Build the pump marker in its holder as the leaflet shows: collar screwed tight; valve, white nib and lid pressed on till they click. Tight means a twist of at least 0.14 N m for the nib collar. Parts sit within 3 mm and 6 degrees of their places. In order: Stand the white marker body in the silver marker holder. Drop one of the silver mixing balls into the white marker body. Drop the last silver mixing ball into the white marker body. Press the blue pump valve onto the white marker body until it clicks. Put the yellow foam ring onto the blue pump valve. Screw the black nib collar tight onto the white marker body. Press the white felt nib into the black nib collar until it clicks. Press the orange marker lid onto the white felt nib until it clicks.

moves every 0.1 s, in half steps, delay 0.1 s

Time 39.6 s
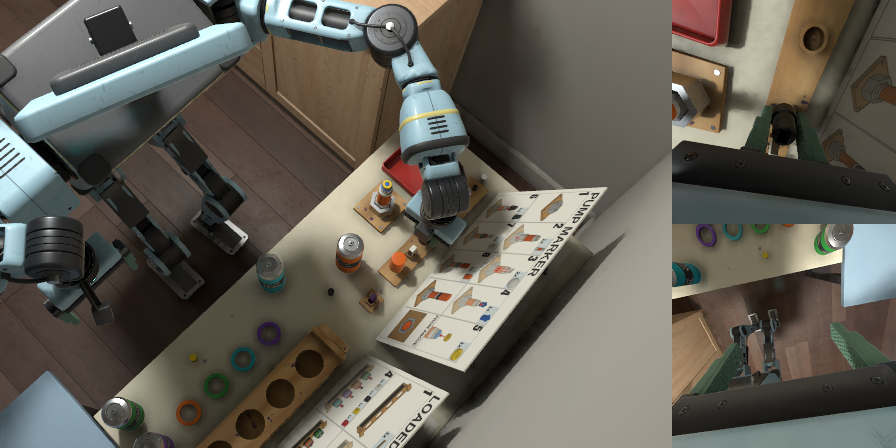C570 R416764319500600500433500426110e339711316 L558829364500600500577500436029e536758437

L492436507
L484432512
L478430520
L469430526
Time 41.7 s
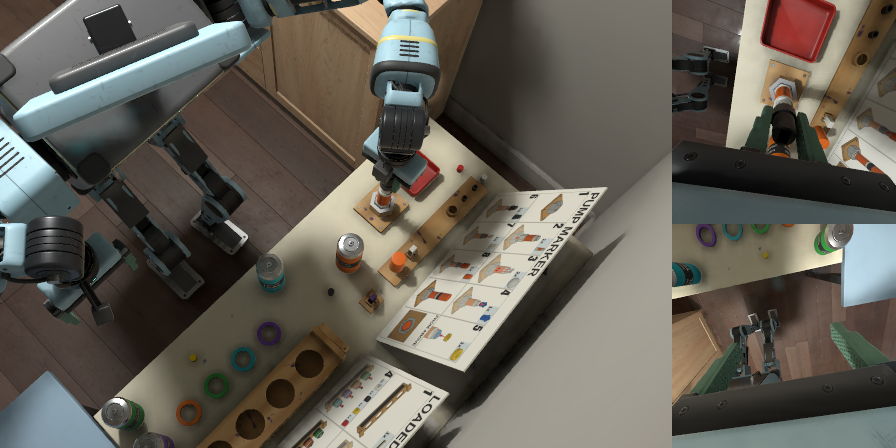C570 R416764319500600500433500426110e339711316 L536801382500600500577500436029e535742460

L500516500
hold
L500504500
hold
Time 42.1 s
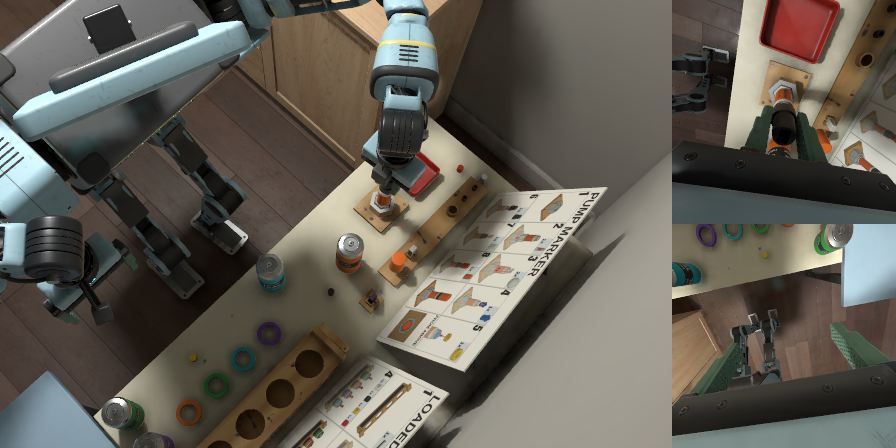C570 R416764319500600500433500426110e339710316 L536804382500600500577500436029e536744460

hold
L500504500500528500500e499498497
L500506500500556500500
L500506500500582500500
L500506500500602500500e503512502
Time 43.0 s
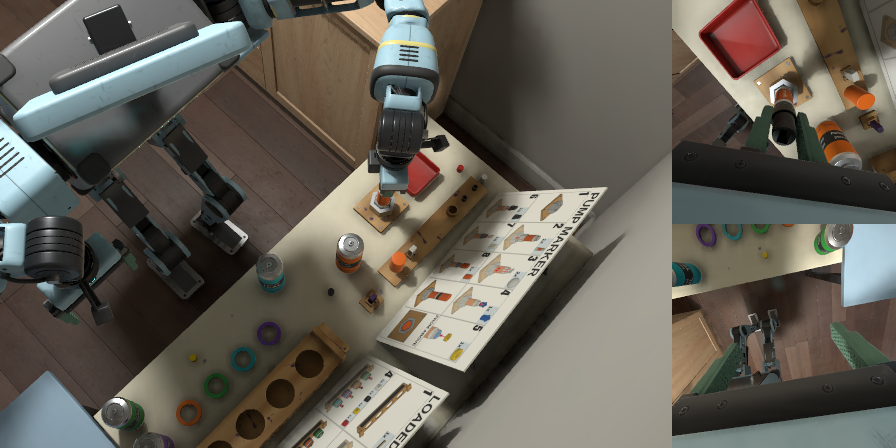C570 R416764319500600500433500426110e339711316 L536804382500600500491500400029e537746460

L499506502501614498500
L499506502501612498500e503510499
L502506501501612498500
L502506501501614498500
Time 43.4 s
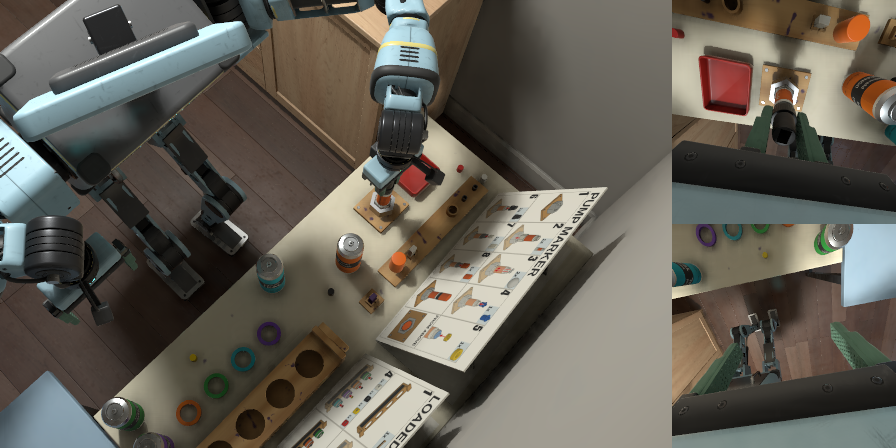C570 R416764319500600500433500426110e339711316 L536804382500600499420499440029e537748460

L502506501501614498500e502510497
L502506501501612498500
L502506501501612498500e502508501
L503506502501612498500
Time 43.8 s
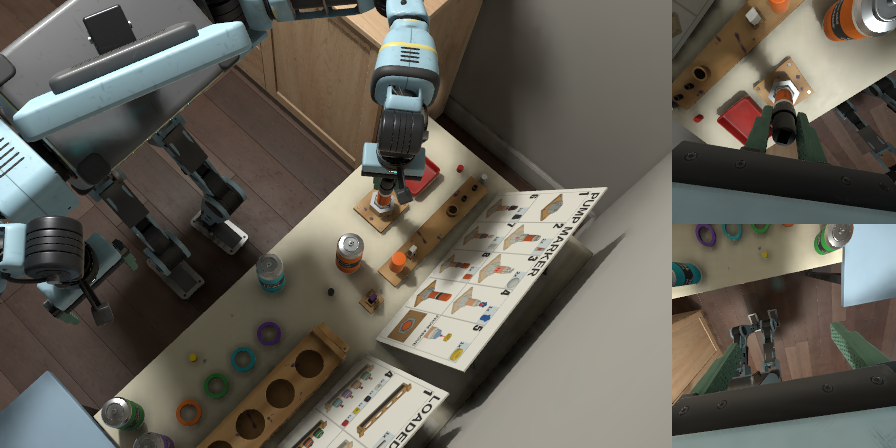C570 R416764319500600500433500426110e339711316 L536804382499600500402500518029e538751460

L503506502501612498500e502508501
L503506502501612498500
L502506501499612497500
L502506501499614497500e501506498
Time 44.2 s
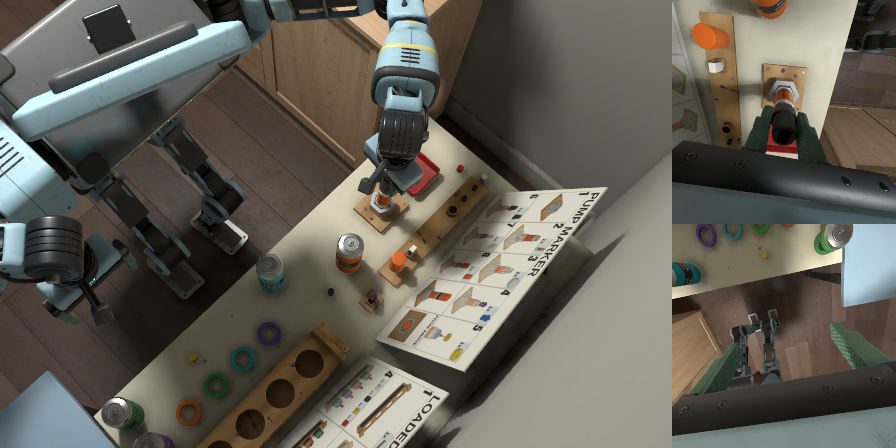C570 R416764319500600500433500426110e339710316 L536804382499600500446500584029e538752460

L502506501501614498500
L502506501501612498500
L502504501500612500500e501506503
L502504501500614500500
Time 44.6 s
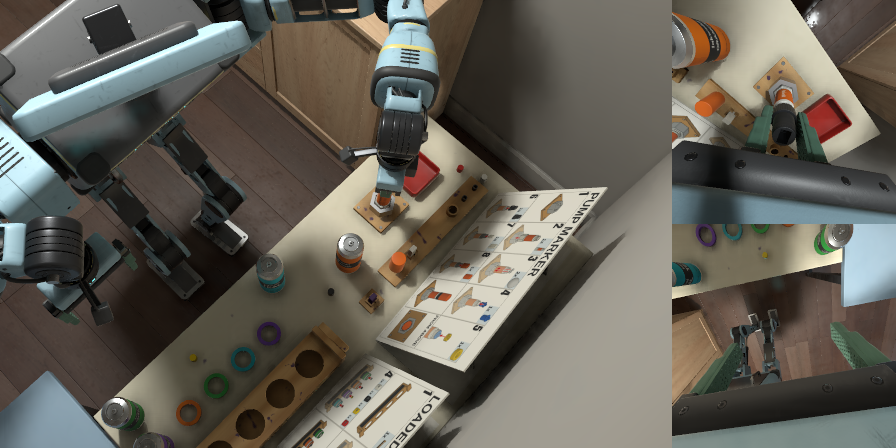C570 R416764319500600500433500426110e339710316 L536804382500600500526500597029e538754459

L502504501501614498500
L502502501501610498500e501506498
L502502501500592500500
L502500501500570500500
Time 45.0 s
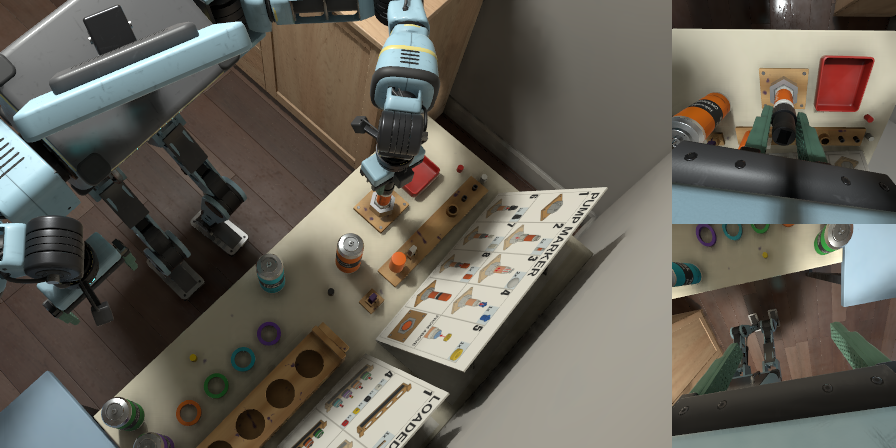C570 R416764319500600500433500426110e339711316 L536805382500600500589500546029e539755459

L502500501500540500500
hold
hold
hold
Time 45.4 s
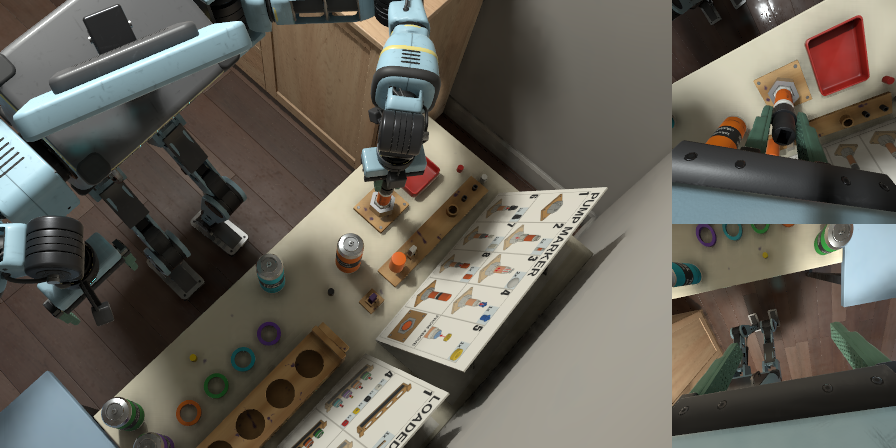C570 R416764319500600500433500426110e339710316 L536805382499600500599501515029e539756459

hold
L502500501501500498510
L500500500501500498508
hold
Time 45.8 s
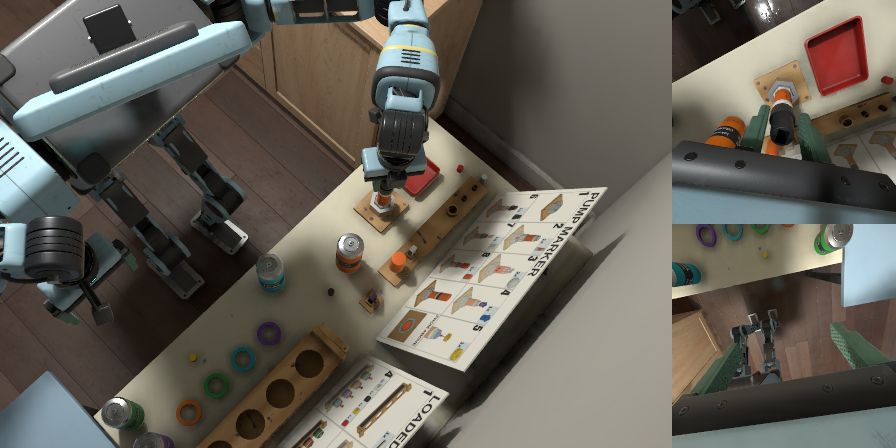C570 R416764319500600500433500426110e339710316 L536805382500600500599500515039e539756459

hold
L500500500500478500500
L500500500500436500500e498494503
L500502500499404502500
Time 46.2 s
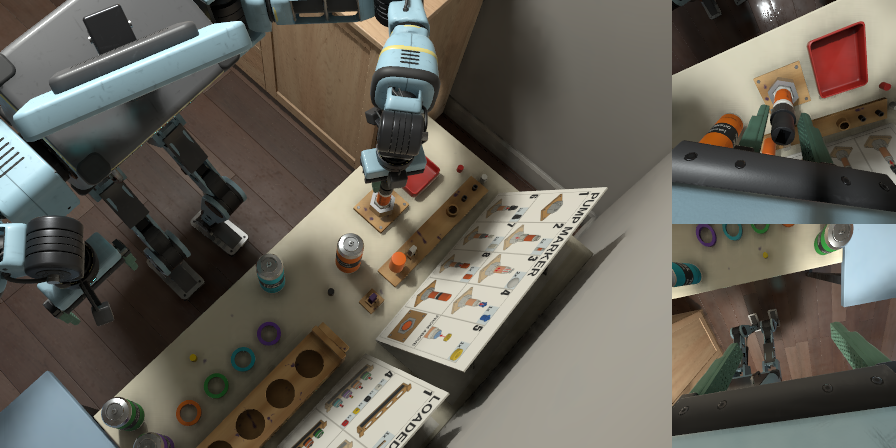C570 R416764319500600500433500426110e339710316 L536805382500600500596500527037e539756459

L500500500499392502500e498490503
L500500500500388500500
L500500500500388500500
L500500500500388500500e499494502
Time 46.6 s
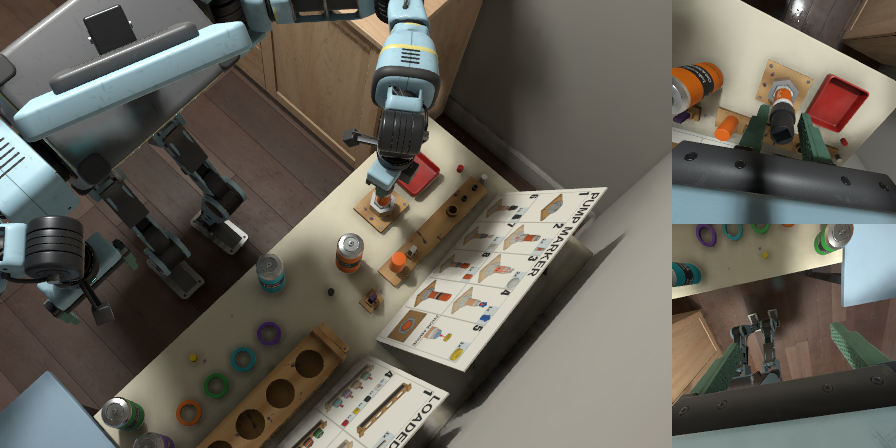C570 R416764319500600500433500426110e339711316 L536805382500600500547500588037e538754460

L500500500500388500500
L500500500500388500500e497486501
L500502500500388500500
L501498498500388500500
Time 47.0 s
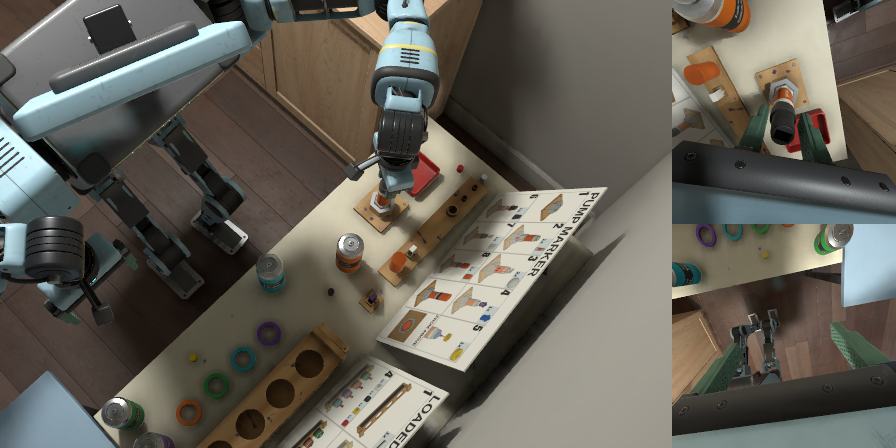C570 R416764319500600500433500426110e339710316 L536805382500600500466500594037e538753460

L500500500499388502500e498492499
L500500500499386502500
L500498500500388500500
L500500500500388500500e497488496
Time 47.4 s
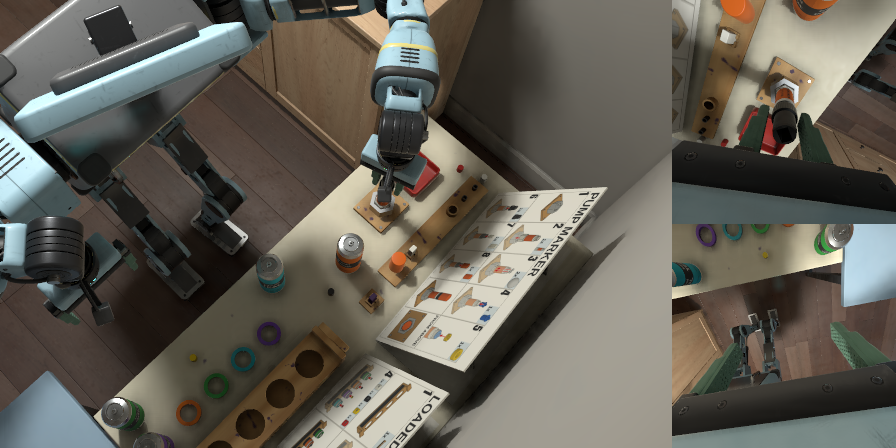C570 R416764319500600500433500426110e339711316 L536805382500600500407500538037e538751460

L500500500500388500500
L500500500499388502500
L500502500499388502500e497490501
L500500500500388500500
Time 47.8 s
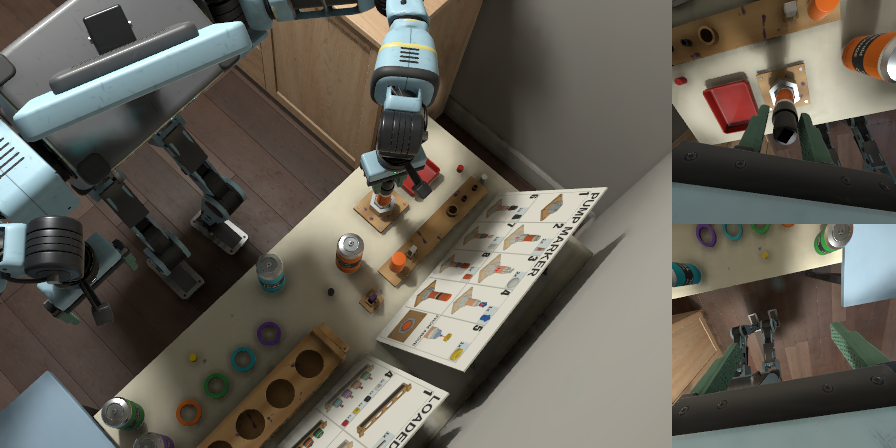C570 R416764319500600500433500426110e339711316 L536805382500600500410500457037e537750460

L500498500500388500500
L500500500499388502500e497488501
L500500500499388502500
L500500500500388500500
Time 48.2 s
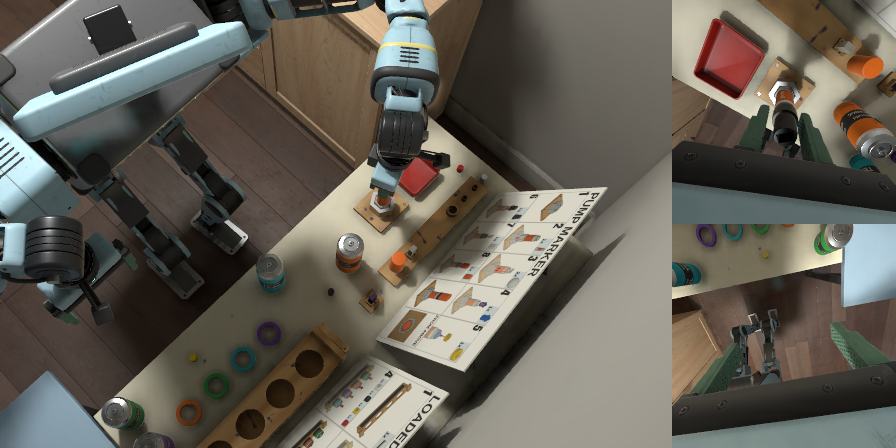C570 R416764319500600500433500426110e339711316 L536805382500600500471500404037e537747460

L500502500500388500500e497488498
L500500500500388500500
L500498500499388502500
L500500500499390502500e496486500
